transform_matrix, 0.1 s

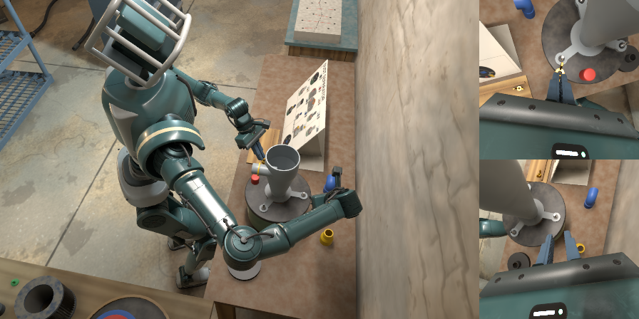R 456 -370 254, 7 58 -81, 99 -12 0, 21. L 362 -102 197, 28 -41 -87, -84 -55 -1, 3. Base. Camera 37 -843 1198, 19 59 -78, 95 -33 -1
right matrix: 0.101 0.993 0.067 0.456 0.805 -0.121 0.581 -0.370 0.585 -0.004 -0.811 0.254; gripper: 0.021
left matrix: 0.469 -0.838 0.280 0.362 -0.728 -0.546 -0.415 -0.102 0.500 -0.010 -0.866 0.197; gripper: 0.003
base: 0.000 0.000 0.000

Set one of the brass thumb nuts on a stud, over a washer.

right matrix: 0.101 0.993 0.068 0.456 0.805 -0.122 0.581 -0.370 0.585 -0.004 -0.811 0.254
left matrix: 0.469 -0.838 0.280 0.365 -0.728 -0.546 -0.415 -0.107 0.500 -0.010 -0.866 0.197; gripper: 0.000
